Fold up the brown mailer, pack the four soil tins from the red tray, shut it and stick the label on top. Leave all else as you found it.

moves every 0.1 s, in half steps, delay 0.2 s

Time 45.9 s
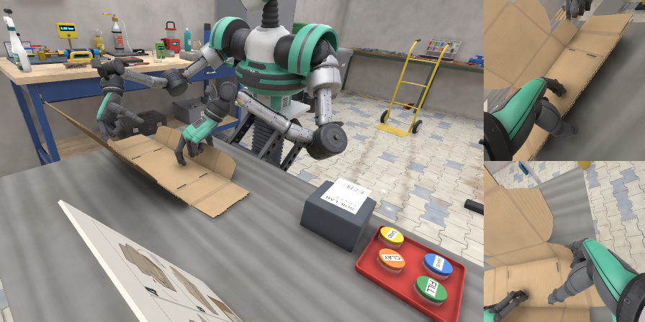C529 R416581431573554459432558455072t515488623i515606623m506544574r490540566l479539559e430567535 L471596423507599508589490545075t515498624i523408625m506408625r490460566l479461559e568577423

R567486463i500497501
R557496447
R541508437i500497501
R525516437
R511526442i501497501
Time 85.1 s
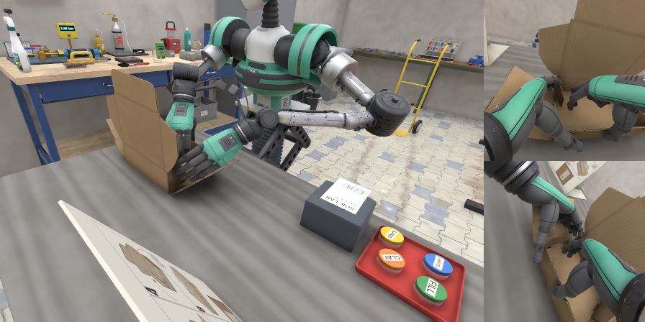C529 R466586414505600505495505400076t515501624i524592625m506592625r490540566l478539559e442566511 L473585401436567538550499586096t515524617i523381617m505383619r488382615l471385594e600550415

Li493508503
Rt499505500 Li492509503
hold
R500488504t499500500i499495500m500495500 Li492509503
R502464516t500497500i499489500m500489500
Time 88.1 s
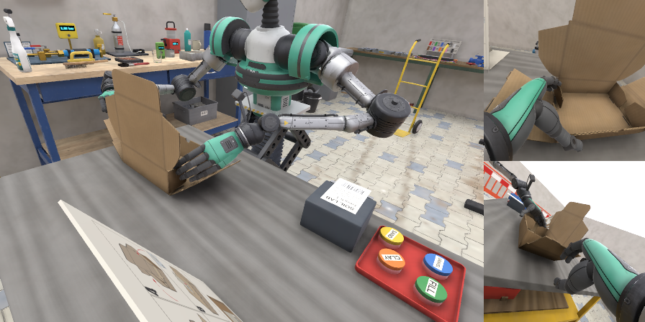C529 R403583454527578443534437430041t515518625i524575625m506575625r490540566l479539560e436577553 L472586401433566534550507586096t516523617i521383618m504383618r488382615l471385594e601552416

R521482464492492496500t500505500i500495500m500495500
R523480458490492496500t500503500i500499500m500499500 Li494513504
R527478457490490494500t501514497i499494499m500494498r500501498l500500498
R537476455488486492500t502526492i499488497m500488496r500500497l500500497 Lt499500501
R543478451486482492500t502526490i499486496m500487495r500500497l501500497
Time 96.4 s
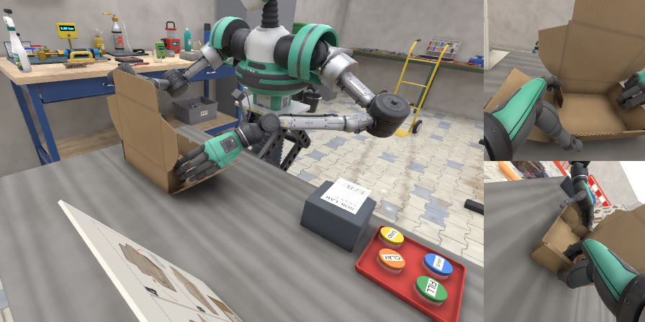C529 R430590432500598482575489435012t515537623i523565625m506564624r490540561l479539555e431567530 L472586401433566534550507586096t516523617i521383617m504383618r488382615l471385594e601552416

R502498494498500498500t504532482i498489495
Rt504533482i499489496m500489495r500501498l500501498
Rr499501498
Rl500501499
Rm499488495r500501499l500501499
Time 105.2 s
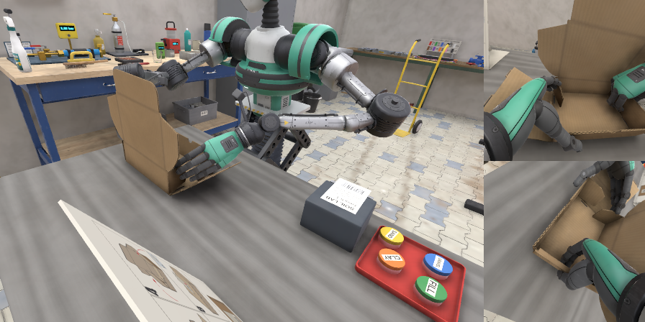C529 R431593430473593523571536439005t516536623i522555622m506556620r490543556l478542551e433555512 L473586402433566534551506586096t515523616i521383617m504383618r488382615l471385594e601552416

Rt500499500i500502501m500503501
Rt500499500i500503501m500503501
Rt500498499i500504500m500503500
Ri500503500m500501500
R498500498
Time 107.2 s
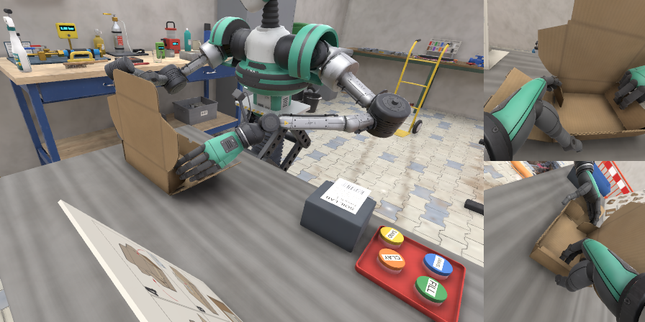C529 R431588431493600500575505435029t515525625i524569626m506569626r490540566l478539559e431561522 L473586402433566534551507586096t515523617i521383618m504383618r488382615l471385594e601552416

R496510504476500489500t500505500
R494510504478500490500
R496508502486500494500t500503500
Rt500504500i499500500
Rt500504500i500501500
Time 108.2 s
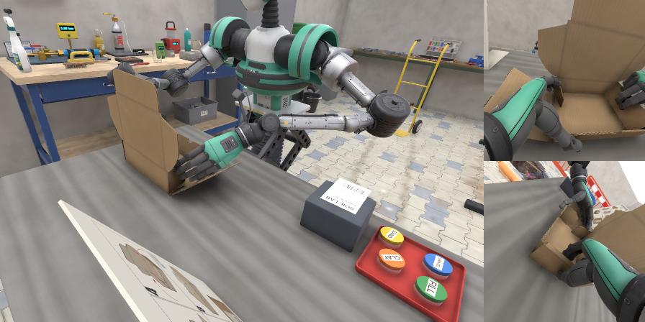C529 R431589431500598482575488435018t515535625i524569625m507568625r490540566l478539559e431567530 L472586402433566534551507586096t515523617i521383617m504383618r488382615l471385594e601551417

Rt501511496m500495498r500500497 Li492505502
Rr500500497l500500498
Rt502518493i499492498m500492497r500500497l500500498
Rt504530485i499486495m499486494r500500497l500500498
Rt505533482i498484494m499484493l500501498
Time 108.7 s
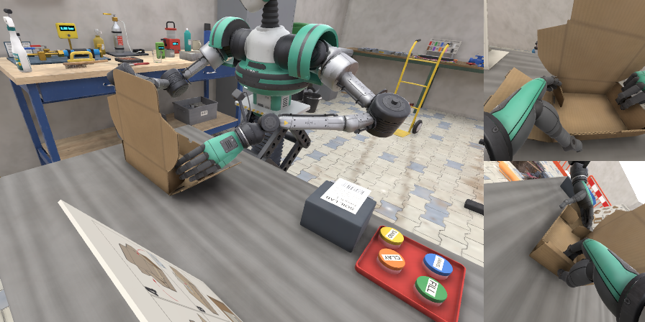C529 R430590432500598482575488435011t515538623i523565625m506564624r490540561l479540555e431567530 L472586402433566534551507586096t515523617i521383618m504383618r488382615l471385594e601551417

Rt504533482r500501498l500501498
Rm499487494r500501498
Rr500501498l500501498 Li492507502
R502498494i499487495
Rr499501498l500501499
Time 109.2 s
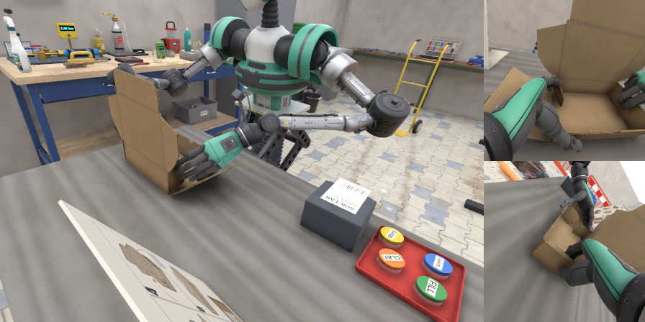C529 R430590432500598483575489435003t515542623i522561624m506560624r490541558l479541552e431567530 L472586402433566534551507586096t515523617i521382617m504383618r488382615l471385594e601552417

hold
Li492508502
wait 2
R502512496t503529484i498488496m500488494r500501499
R502524496t502525488i498491497m500490496 Li492509503
R500534496t501521490i499493498m500492497
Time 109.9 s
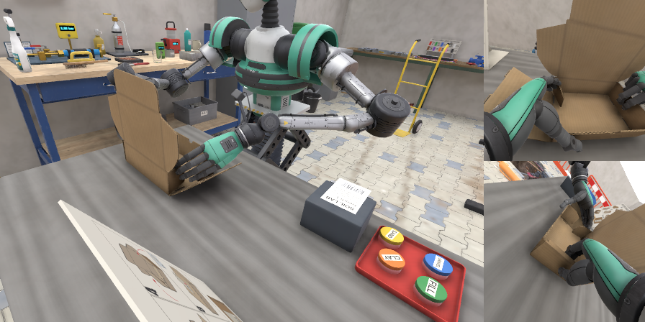C529 R430590432500598483575489435003t515542623i523561624m506560624r490542556l478542551e431567530 L472586402433566534551507586096t515523616i521382617m504383618r488382615l471385594e601552416

R500544496t501519491i499494498m500493497
R500546496t502518492m500494497 Li493510504m501501501
Rt502517493i499495498 Li494510504m502501501
Rt502516493m499495498 Li494511504
Rt501515494
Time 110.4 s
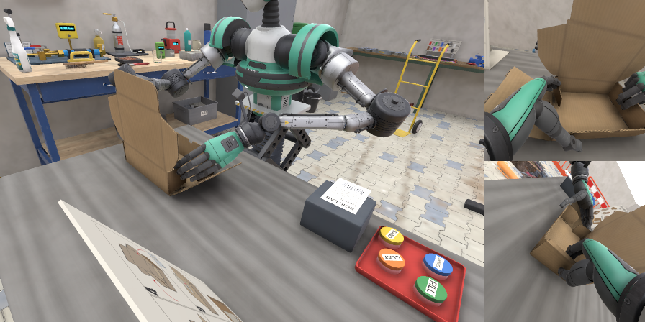C529 R430590431499598480575487436004t516541623i523561624m507560623r490544555l478542551e431567530 L473586402433566534550506586096t515524616i520381616m503382618r488382615l471385594e601552417

Rt501512496i500497499m500497499 Li494512504
R500540498t500504499i500499500m500499500
R500536498t500500499i500501500m500501500 Lm501501501
R500532498t500500499i500502500m500502500r500500501 Li494512504m501501501
R500530500t500500499i500502500m500502500
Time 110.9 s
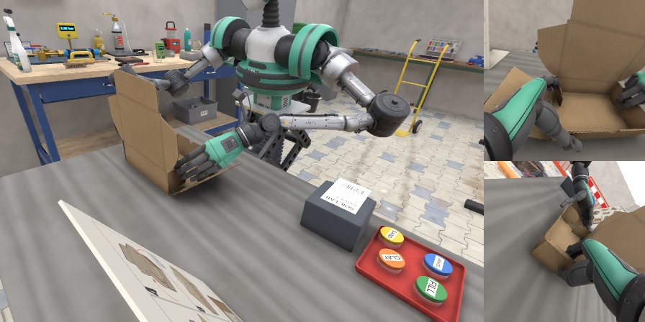C529 R431590431499598479576487436005t516540623i523560624m506560623r490544555l478542551e431567530 L473586402433566534550506586096t515524616i521382617m504382619r488382615l471385594e601552416

R500534500t500499500i500503500m500503500
R498540500t500498500i500503500m500503500 Li493512504
R498530500i500501500m500501500
R498518502i500499500m500499500 Lm501500500
R498506500i500497500
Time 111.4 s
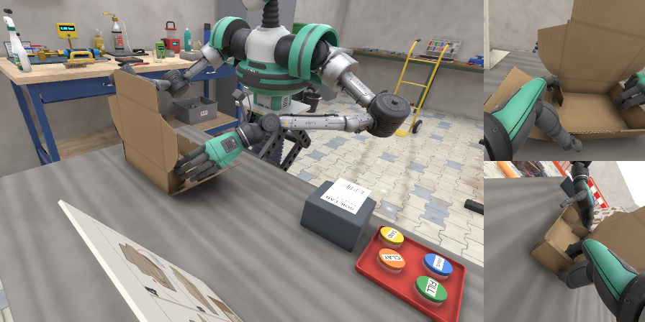C529 R431591431499598479575487436013t516536623i523564624m506564623r490543554l478542551e432568530 L473586402433566534550506586096t515523617i521383617m504383619r488382615l471385594e601552416

R498496500r500501502
R498494500 Li493511504m500499499
hold
hold
Ri499497499r500500499 Li493510503m499500500
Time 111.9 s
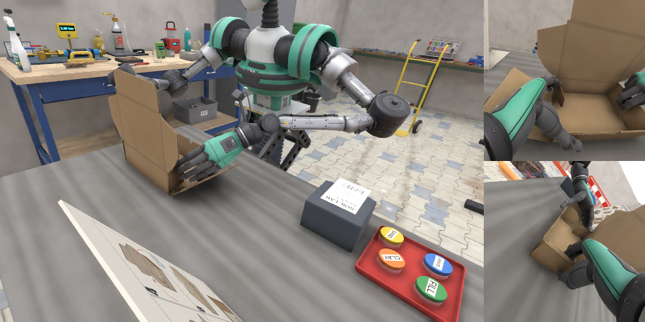C529 R431590431500598482575488435013t516536623i523563624m506563624r490544556l478542551e431567530 L472586401433566534550507586096t515523617i521384618m505383619r488382615l471385594e601552416

Rt499497502i500503501m500503502r500496510l501497509
Rt499499502 Li493509503
Rt499501501i501503501
Rt500505500
Rt500505500
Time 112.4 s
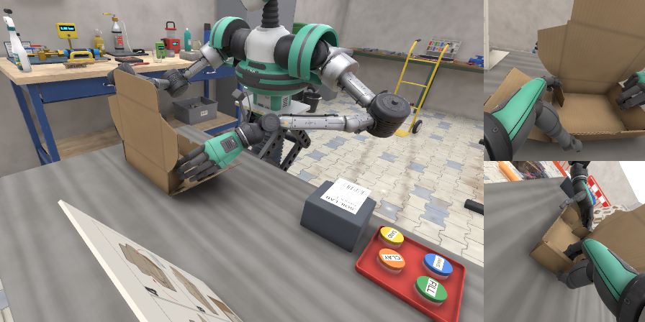C529 R431589431500598482575488435018t515533624i523566625m506566625r490541564l479539558e431567530 L472586401433566534550507586096t515523617i521384618m504383619r488382615l471385594e601551416

Rt500505500
Rt500501500i500499500m500499500 Li493509502
Rt500504498i499496499m500496499r500500499l500500499 Li493508502
Rt501509497i499494499m500494498r500500497l500500497
Rt501512495i499493498m500493497l501500497
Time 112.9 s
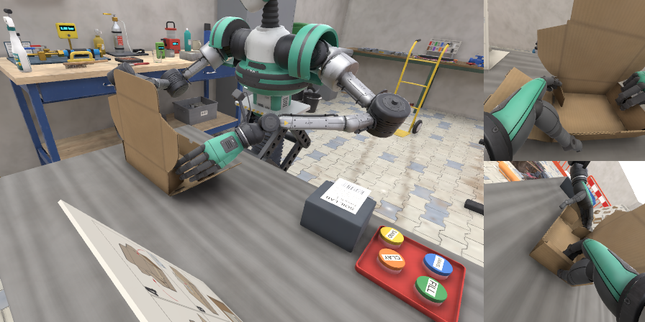C529 R431589431500598482575488435014t515538625i524568626m506567626r490540566l479539560e431567530 L472586401433566534550507586096t515523617i521384618m504383619r488382615l471385594e601551416

Rr500500497l501501497
Rt501511496r500500497l501501497
hold
Rm499497499r500500497l500500498
Rl500500498
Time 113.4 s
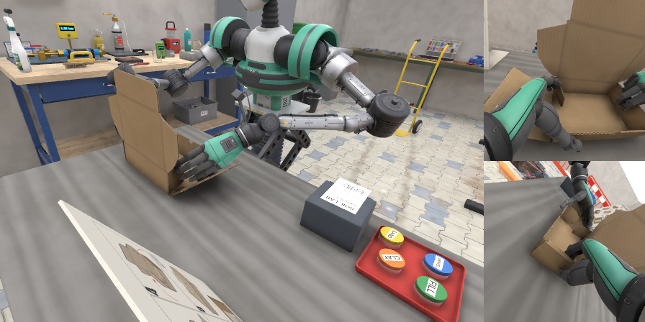C529 R430590432500598482575488435007t515541623i523563624m507563624r490541562l479540556e431567530 L472586401433566534550507586096t515523617i521384618m504383619r488382615l471385594e601552417

Rr500501497l500501498 Li493508503
Rl500501498
Rr500501498
Rl500501499
Rr499501499l500501499 Li493508502
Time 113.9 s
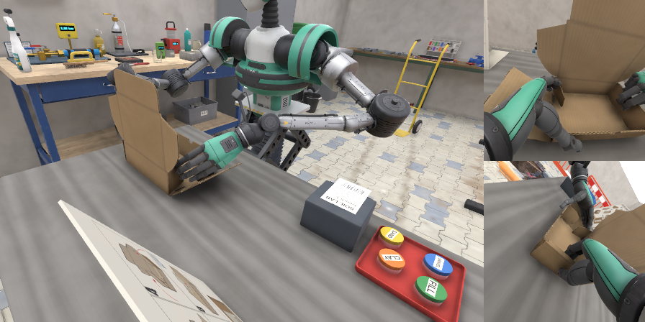C529 R430590432500598482575488435007t515541623i523563624m506563624r490541558l479541552e431567530 L472586402433566534550507586096t515523617i521383618m504383619r488382615l471385594e601552417

hold
R502502496t501512495i500496499m500495498r500501499 L502512498
R506504498498502500500t502517493i499493498m500493497 L514490494
R510506500498504500500 L528466489
R510510502500506500500t502517493m500494498 L544444481
R512512504 L551434475i502497499
R508514504502502498500 L536456483502500500500i504493498
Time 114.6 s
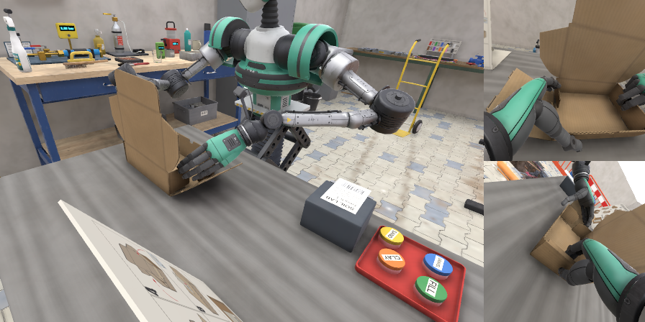C529 R431590431499598481574488434005t515542623i523562624m506562624r490543556l478542551e431568531 L475583401434567535550504586096t515523617i515390619m504383619r488382615l471385594e604547416

L514482492i506493498
hold
hold
hold
hold
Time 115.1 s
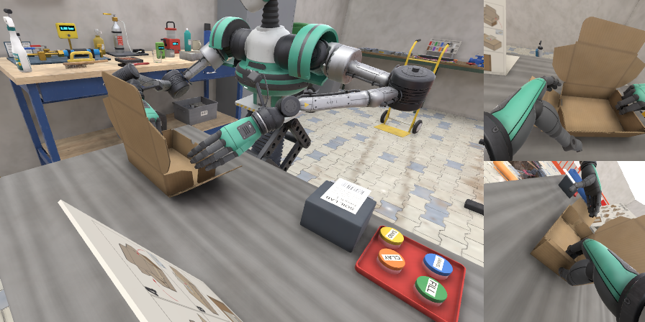C529 R433590432499598481573488433004t515542623i523562624m506562624r490543556l478542551e432568532 L483574397434566536550503586096t515523617i520384618m504383619r488382615l471385594e609532416

hold
L500500502
hold
hold
hold
hold
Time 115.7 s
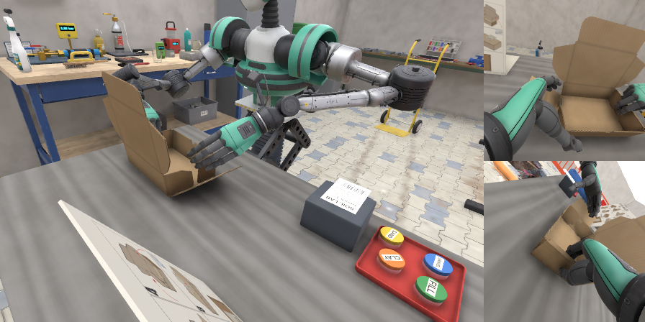C529 R433590432499598481573488433004t515542623i523562624m506562624r490543556l478542551e432568532 L483574398434566536550503586096t515523617i521383618m504383619r488382615l471385594e609532416

Lt500498502i501503502m501502501r500509503l500502502
Lt503494504i502507505m501505503r500543502l501521511
Lt503490506i502509506m502509506r501571477l505556507
Lt500491505i502508505m502509506r502560456l507570479
Lm501506503r501531454l506548454
Li500502501r501507474l502518462
Lr501501493
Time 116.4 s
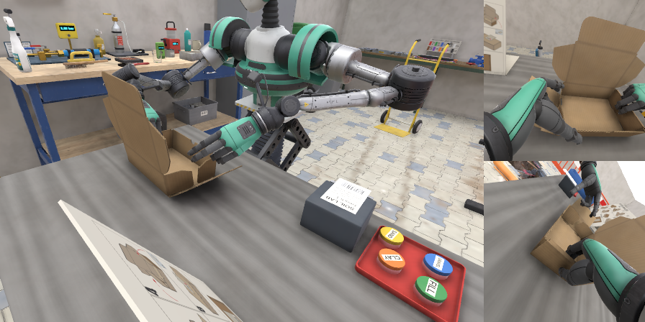C529 R433590432499598481573488433004t515542623i523562624m506562624r490543556l478542551e432568532 L483574398434566536550503586096t516513623i524393624m506392625r489457584l478454589e609532416

Lt499500500r501500498l500500496
L500498498498502500500t499493501i500503501m500503500r500500498l501500498
L506484492494508500500t500487501i500508501m500509500
L514470484486516502500t500485501i500511501m500513500
L522462476482524502500t500488500i500512500m500513500
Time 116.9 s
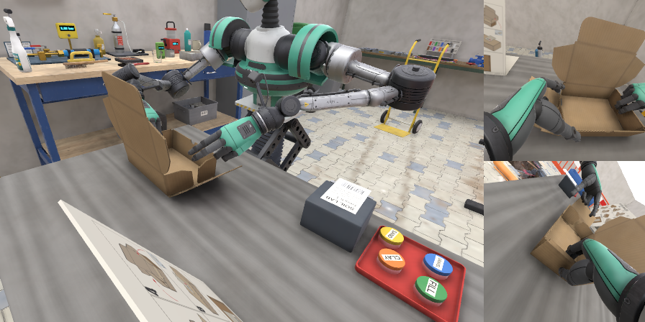C529 R433590432499598481573488433004t515542623i523562624m506562624r490543556l478542551e432568532 L483574398435567536551503586096t515508624i524396625m506396625r490460567l479461560e610532416

L525462471480526502500t500488500i500511500m500512500
L527466465478526504500t500486500i500511500m500512500
L529476465478526504500t500492500i500512500m500512500
L531484461478528506500t500495500i500511500m500510500
L531490459478530506500t500497500i500505500m500505500
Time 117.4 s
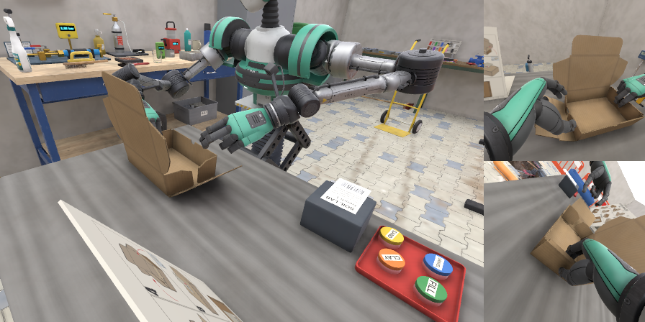C529 R433590432499598481573488433004t515542623i523562624m506562624r490543556l478542551e432568532 L489565391441572537567518572055t515486624i523415626m506416625r490460567l479461560e612522418

L531498459478530506500i500504500m500503500
L531506459478528506500t500499500i500502500r500500499
L529514459478526506500t500493499i500506499m500505499r500500498l500499498
L529520461478526506500t500499500i500501500m501500500r500500499l500499500
L527526463478526506500i500499500m500499500
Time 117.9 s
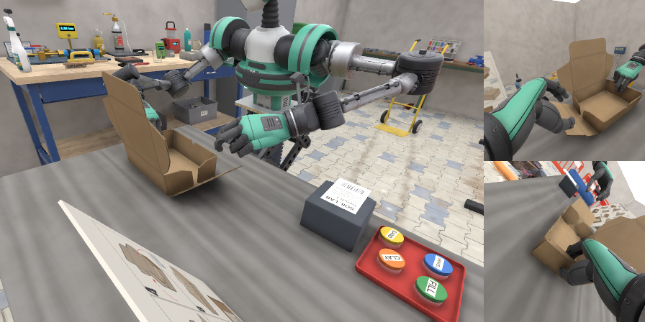C529 R433590432499598481573488433004t515542623i523562624m506562624r490543556l478542551e432568532 L498564380447576537581534548042t515482624i523425626m506425625r490460566l479461560e612523418

L527530463478524506500r500500501l500500501
L523534462480524506500
L521536464480524506500
L517540466478524508500
L515542468478524508500
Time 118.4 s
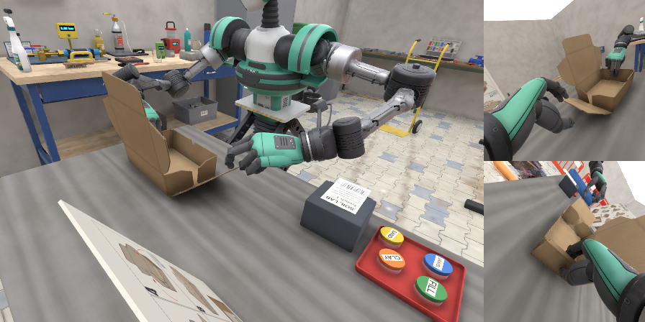C529 R433590432499598481573488433004t515542623i523562624m506562624r490543556l478542551e432568532 L505572370450580534587545521041t515481624i523425625m506425625r490460566l479460560e608531415

L507546474478524508500
L498546478476526507500
L486542486474526509500
L476534493474526509500
L470524501476520509500
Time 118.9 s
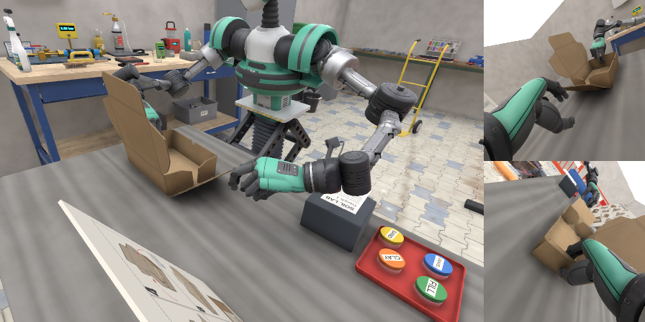C529 R433590432499598481573488433004t515542623i523562624m506562624r490543556l478542551e432568532 L507583363450582528584553492041t515481624i523425625m506425625r490460566l478461560e599543412

L468514507482516508500
L478504506488508504500
hold
L498500500500500500500
hold
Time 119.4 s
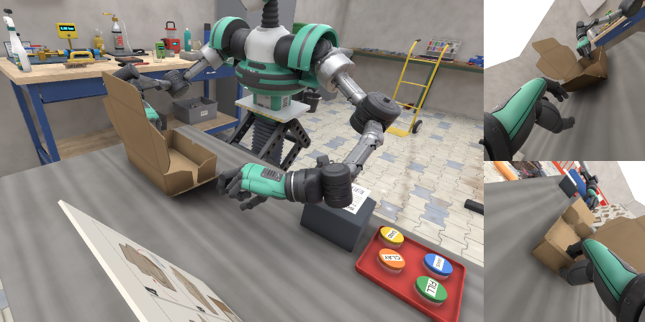C529 R433590432499598481573488433004t515542623i523562624m506562624r490543556l478542551e432568532 L501587364448583521578556471041t515481624i523425625m506425625r490460566l478461560e590550410

hold
L486490510502502504500t500498500i500501500m500501500
L474480521504504510500t500494500i500505500m500504500
L465476527504504512500
L465476527506504512500t500495500i500505500m500504500
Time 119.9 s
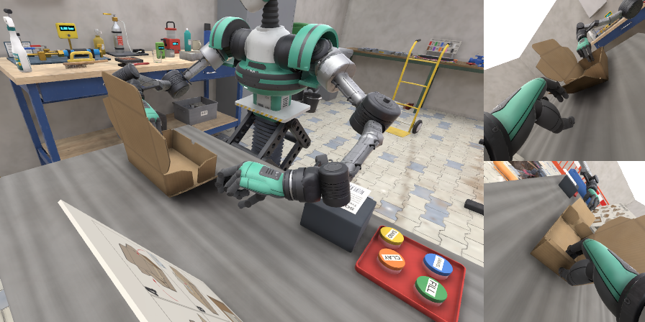C529 R433590432499598481573488433004t515542623i523562624m506562624r490543556l478542551e432568532 L499586365447582523576558471040t515480624i523426625m506425625r490460566l478461560e590550410

L461474529508506514500i500504500m500504500
L457472535508510516500i500501500m501500500e478526504
L453474539508514516500t500491498i500504499m500503499r500500498l500500499e466536505
L449476543508518516500t501484496i499507498m500506498r500500497l501500497e458532501
L447482545508520514500t501483495i499508498m500508498r500500497
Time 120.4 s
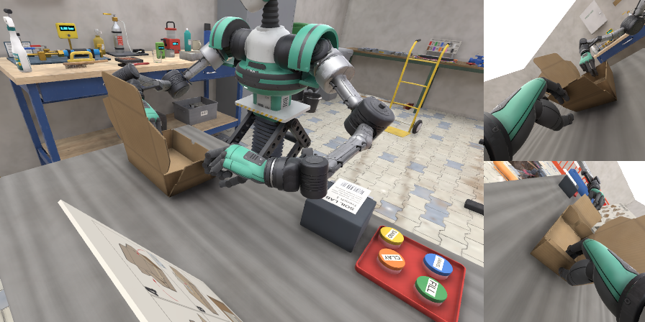C529 R433590432499598481573488433004t515542623i523562624m506562624r490543556l478542551e432568532 L489579374439573531566568470028t515474624i523432625m506431625r490460566l478461560e587553411

L447490545506520508500t499507502i501497501m500499502r500500502l500500501
L453504545498520498500i501494502m500495503r500500502
L461512547488520486500t499513503m500494503
L469520547481520476500m500497501r500500501
L473524543477518470500m500500499
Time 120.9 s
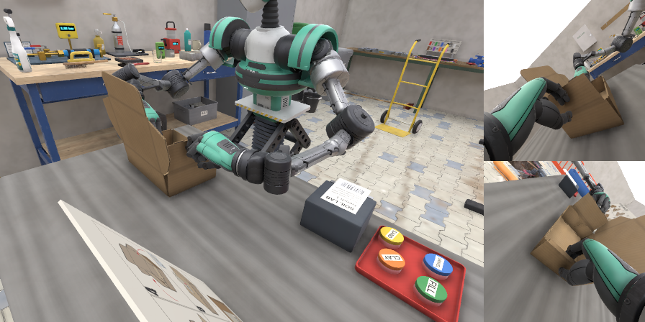C529 R433590432499598481573488433004t515542623i523562624m506562624r490543556l478542551e432569532 L477576386441568543556573461022t515471624i524434625m506433626r490460565l478461559e576559410

L477530534471516463500i501497501m500501499
L484532522467512461500e478468484
L488526514465510461500e480464484
L490524512465508461500
L490524512463506461500t501498500i500501500
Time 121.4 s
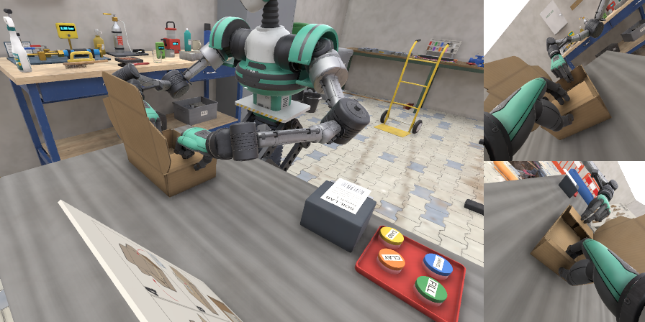C529 R433590432499598481573488433004t515542623i523562624m506562624r490543556l478542551e432568532 L473583394470591530566542438028t514475624i524432626m506433625r490460566l478460559e570554407

L492526510463504461500t501497500
L492526508463502461500t501496500m500500502
Rt501516493i500494498 L492530508463500461500t501495499i500500499
L494542504471500469500t501494499
L496548502480500480500t501493499
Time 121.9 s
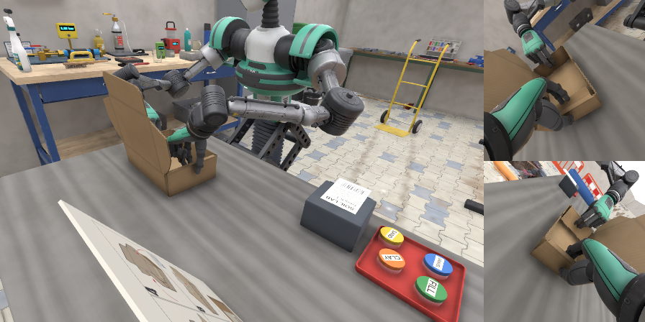C529 R433590432499598481573488433004t514542623i523562624m506562624r490543556l478542551e432568532 L472587395503600499570497428030t515477625i524433626m506432626r490460566l478460559e563547404

L500538500i499500500m500502499
L500518500t501492498
L500508500500500500500t501491498
hold
Lt500494499m500502499
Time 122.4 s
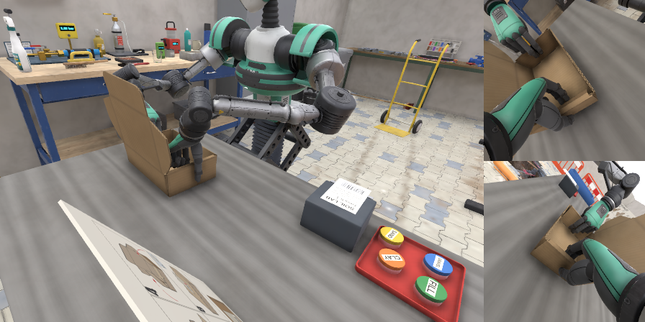C529 R433590432499598481573488433004t514542623i524562624m506562624r490543556l478542551e432568532 L472594395515598487568480430029t515477625i523432625m506432626r490460566l478460559e558547404

L500504500t501486497i500504499m500506498r500499498l501500499
L504506498t502473492i499511497m500512496r500500497l501500498
L506508498t504461484i498517495m499518493r500500497l501500497
L506508498t505462483i498515495m499515493r500500497
L504506500t505463483i499512496m499513494r500500497l500500498
